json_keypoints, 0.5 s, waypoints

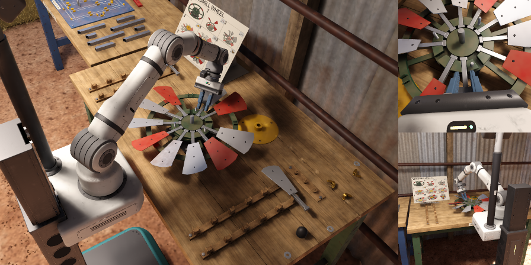R 573 161 77, -49 -29 -82, -51 86 0, 24. Base. Camera -102 -830 1202, 38 57 -73, 84 -53 2
{"arm": {"points": [632.1, 195.9, 175.6, 584.5, 142.0, 77.0, 562.0, 180.0, 77.0]}, "base": [0.0, 0.0, 0.000]}

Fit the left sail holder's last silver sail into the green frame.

{"arm": {"points": [624.4, 232.9, 220.7, 592.4, 181.8, 114.6, 565.5, 217.0, 115.0]}, "base": [0.0, 0.0, -0.001]}
